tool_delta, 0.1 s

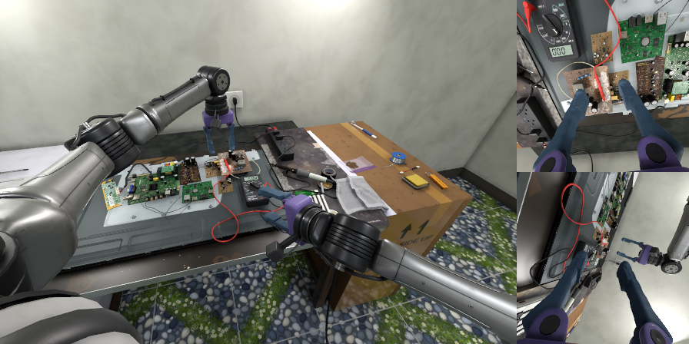R 24 369 360, -56 38 74, -21 -93 32, 50. L -120 377 628, 1 100 -3, -94 0 -35, 50. Camera 528, 0 61 80, 100 0 0

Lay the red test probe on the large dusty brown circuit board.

R500500500500500500500 L509505491500501500500
